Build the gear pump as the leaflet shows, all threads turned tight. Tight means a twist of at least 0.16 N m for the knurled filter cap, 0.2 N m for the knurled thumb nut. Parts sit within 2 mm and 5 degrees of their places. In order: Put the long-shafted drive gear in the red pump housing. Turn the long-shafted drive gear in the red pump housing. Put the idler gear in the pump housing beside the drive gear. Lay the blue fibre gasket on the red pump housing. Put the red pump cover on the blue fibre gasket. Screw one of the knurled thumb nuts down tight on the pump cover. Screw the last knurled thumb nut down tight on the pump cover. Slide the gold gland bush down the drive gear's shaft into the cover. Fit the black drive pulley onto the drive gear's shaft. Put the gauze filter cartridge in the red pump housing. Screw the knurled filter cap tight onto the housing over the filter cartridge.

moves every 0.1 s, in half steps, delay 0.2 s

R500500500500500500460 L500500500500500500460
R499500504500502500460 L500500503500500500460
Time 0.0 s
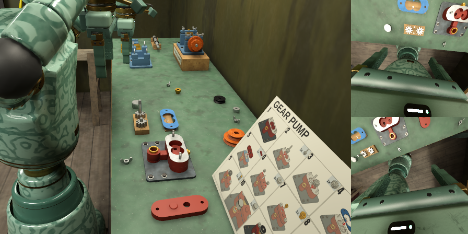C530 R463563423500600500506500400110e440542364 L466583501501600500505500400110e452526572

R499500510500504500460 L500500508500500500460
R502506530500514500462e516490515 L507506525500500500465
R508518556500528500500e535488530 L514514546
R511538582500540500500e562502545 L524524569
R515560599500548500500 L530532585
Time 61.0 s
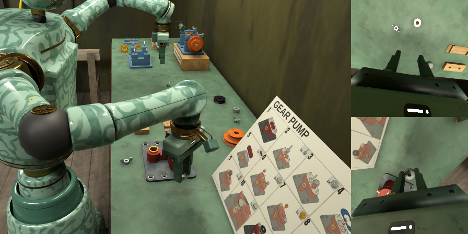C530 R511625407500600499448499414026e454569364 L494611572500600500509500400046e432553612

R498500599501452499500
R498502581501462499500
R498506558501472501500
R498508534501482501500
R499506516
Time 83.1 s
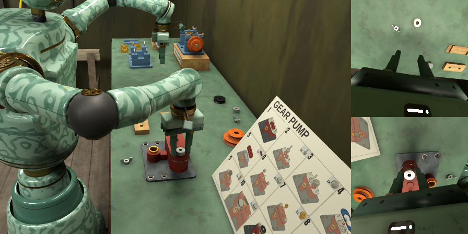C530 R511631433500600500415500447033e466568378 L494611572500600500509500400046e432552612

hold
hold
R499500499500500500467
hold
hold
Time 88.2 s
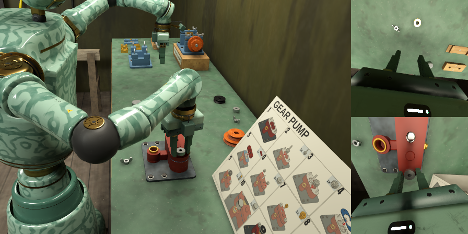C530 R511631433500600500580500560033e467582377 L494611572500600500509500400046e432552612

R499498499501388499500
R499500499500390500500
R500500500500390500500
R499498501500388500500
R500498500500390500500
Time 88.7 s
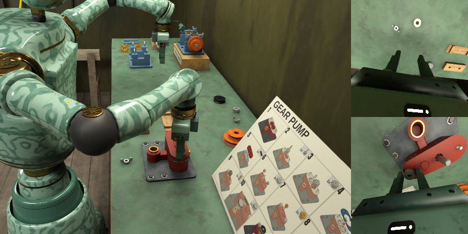C530 R511631433500600500490500600033e466577377 L494611572500600500509500400046e432552612

R499498499500390500500
R500498500500390500500
R499498501500388500500
R499500501500388500500
R499498499500388500500
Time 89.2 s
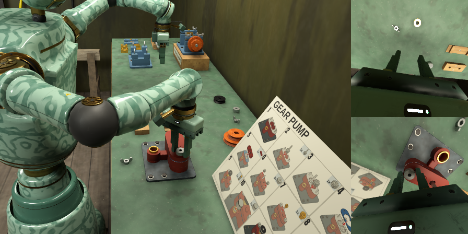C530 R511631433500600500415500553033e466573377 L494611572500600500509500400046e432552612

R499498499500390500500
R500498500500388500500
R499500501500388500500
R499498501500396500500
R499500499500434500500
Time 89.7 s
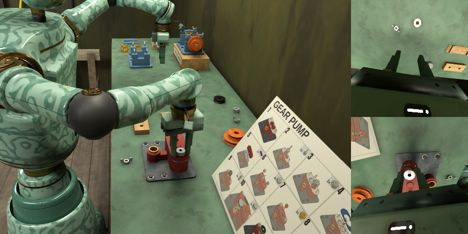C530 R511631433500600500411500455033e466569378 L494611572500600500509500400046e432552612

hold
hold
R499498501500500500467
hold
hold
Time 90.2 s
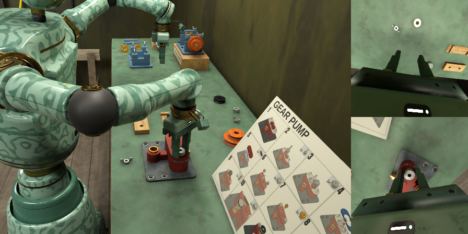C530 R511631433500600500435500424026e466567378 L494611572500600500509500400046e432552612

hold
R499498501500508500500
R499498501500546500500
R499498501500586500500
R499498501500608500500
R499498501500612500500
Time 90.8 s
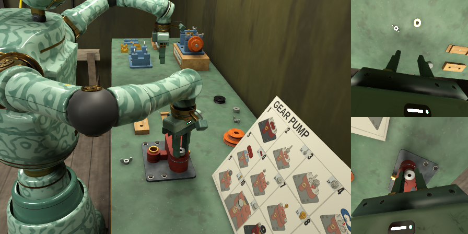C530 R511631433500600500425500433026e466567378 L494611572500600500509500400046e432552612

R499498501500612500500
R499498501500614500500
R499498501501612499500
R499498501501612499500
R499498501500612500500
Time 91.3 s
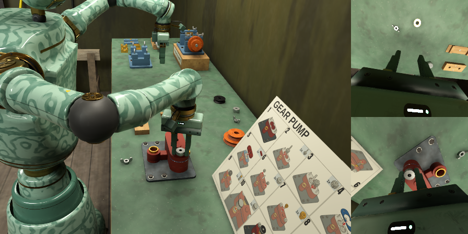C530 R511631433500600499407500537026e466572377 L494611572500600500509500400046e432552612

R499498501500612500500
R499498501500614500500
R499498501501614499500
R499498501501614499500
R500498500500612500500
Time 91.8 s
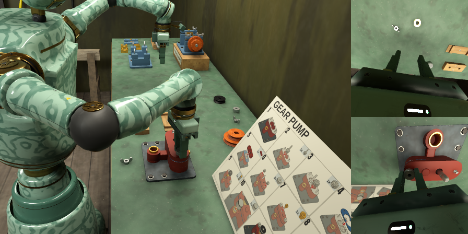C530 R511631433500600500483500598026e466577377 L494611572500600500509500400046e432552612

R499498501500612500500
R500498500500612500500
R499498501500612500500
R500498500500612500500
R500498500500612500500
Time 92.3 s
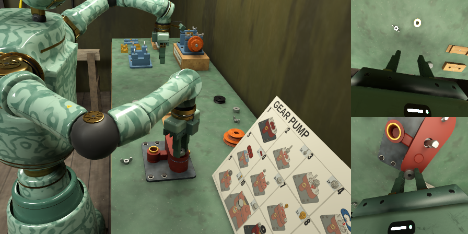C530 R511631433500600500575500566026e466582377 L494611572500600500509500400046e432552612

R499498501500612500500
R499500501501612499500
R499500499500612500500
R499500499500612500500
R499500499500604500500
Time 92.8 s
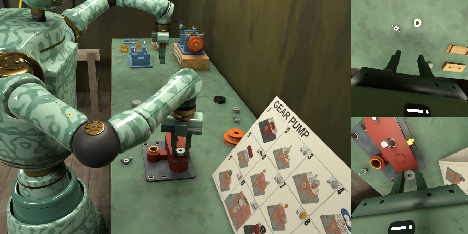C530 R511631433500600500595500470027e466588378 L494611572500600500509500400046e432552612

R499500499500566500500
R500500500500526500500
hold
hold
R500500500500500500510
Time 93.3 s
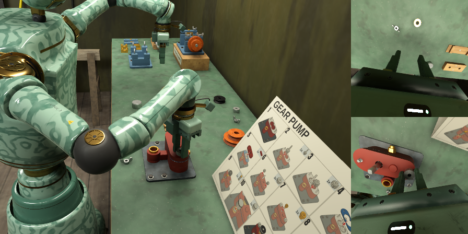C530 R511631433500600500562500422026e466591379 L494611572500600500509500400046e432552612

R500500500500500500507
hold
hold
hold
hold
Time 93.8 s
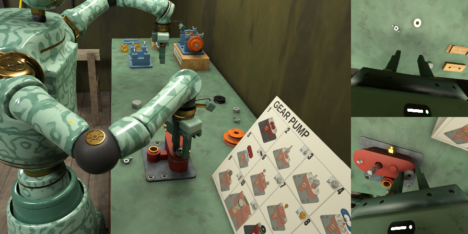C530 R511631433500600500562500422033e466591379 L494611572500600500509500400046e432552612

R497490500
R497478500500496500500
R500456500500480500500
R500436500500466500540
R500428500500456500540
R499436499500456500540
R500456500500468500517
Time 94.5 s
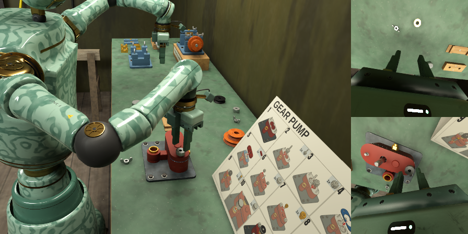C530 R511621433500600500575500433062e467582379 L494611572500600500509500400046e432552612

R500476500500482500500
hold
hold
hold
B501500498
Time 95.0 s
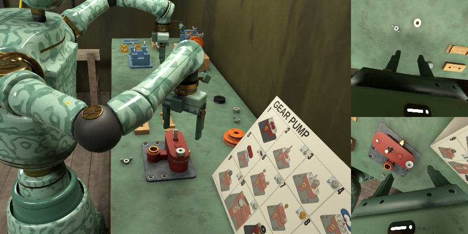C530 R511613433500600500587500450090e468578379 L494611572500600500509500400046e432552612

B504498493
B508496485
B513494478
B517492471
B520490466
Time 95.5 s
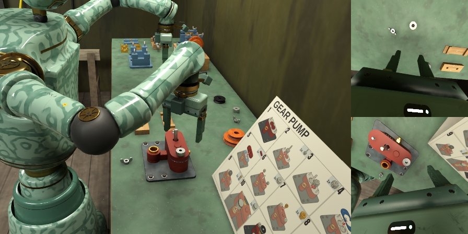C530 R512613428500600500585500448090e467578376 L498611568500600500506500400046e437552610

B521489462
B522489460
B522489460
B521489462
B520490465
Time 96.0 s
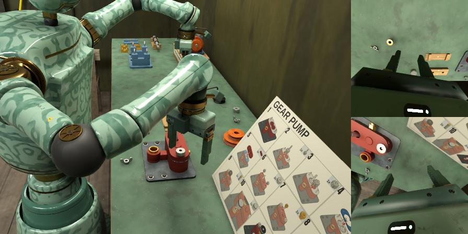C530 R515613403500600500576500436090e462578358 L522611544500600500491500400046e469552593

B518492469
B514494475
B509495482
B505497491
hold
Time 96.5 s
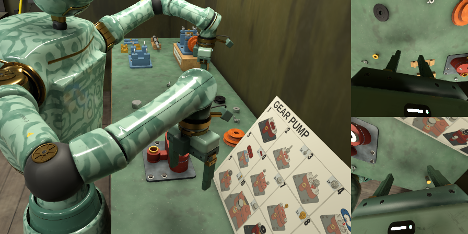C530 R514613386500600500569500428090e457578346 L536611525500600500481500402046e488552580

hold
hold
hold
hold
L503500500
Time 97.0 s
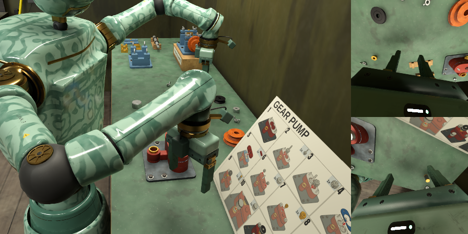C530 R514613385500600500569500428090e457578346 L536611524500600500481500402046e489552579

L509504503500498500500
L524516503500494500500
L541530506500490500500
L560544509500486500500
L574556512500482500500
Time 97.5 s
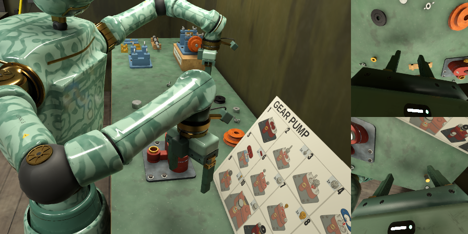C530 R514613385500600500569500428090e457578346 L541615525500600500485500401046e491554577

L581562513501482499500
L581562510500482497500
L573554510500484497500
L563546509500486497500
L546532507500490497500
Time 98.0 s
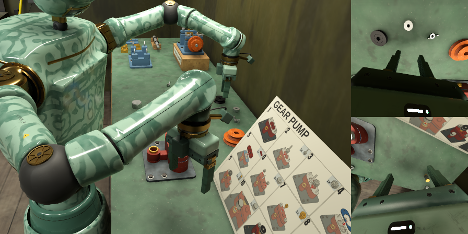C530 R514613385500600500569500428090e457578346 L562630527499600500500500400046e502561566

L531522505500492497500
L517512502
L509504503
hold
hold
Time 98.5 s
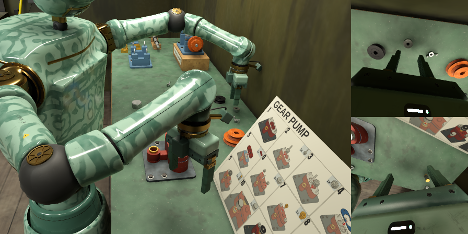C530 R514613385500600500569500428090e457578346 L569636528500600500506500400046e506565561

hold
hold
L500500500
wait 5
L499498499
hold
hold
hold
L506506505
L513514509
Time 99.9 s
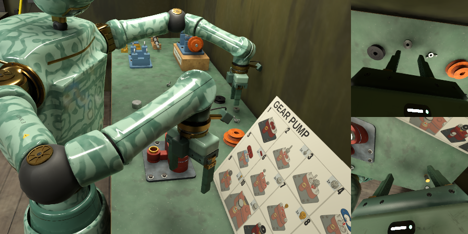C530 R514613385500600500569500428090e457578346 L570636528500600500506500400046e506565561

L515528511
L513538509
L506538505
L501530501
L500518500
